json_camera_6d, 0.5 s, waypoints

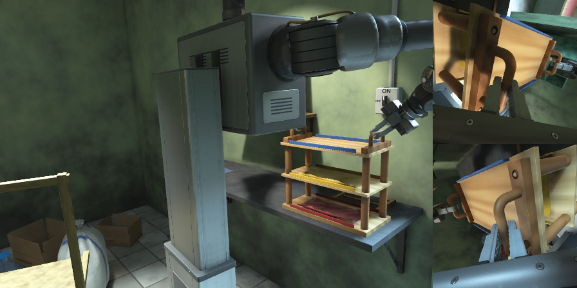R 564 -36 1097, -43 54 72, 44 83 -35, 13. L 361 -75 1357, 51 72 -47, 35 -68 -65, 13. Base. Camera 1368, -6 -98 -19
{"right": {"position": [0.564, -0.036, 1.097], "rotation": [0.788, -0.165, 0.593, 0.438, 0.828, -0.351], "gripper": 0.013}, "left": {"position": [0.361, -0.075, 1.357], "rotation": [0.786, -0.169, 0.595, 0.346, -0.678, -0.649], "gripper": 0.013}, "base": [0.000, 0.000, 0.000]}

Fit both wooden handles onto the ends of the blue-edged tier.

{"right": {"position": [0.564, -0.037, 1.097], "rotation": [0.795, -0.163, 0.584, 0.434, 0.825, -0.362], "gripper": 0.000}, "left": {"position": [0.361, -0.077, 1.357], "rotation": [0.793, -0.165, 0.587, 0.343, -0.674, -0.654], "gripper": 0.000}, "base": [0.000, 0.000, -0.001]}
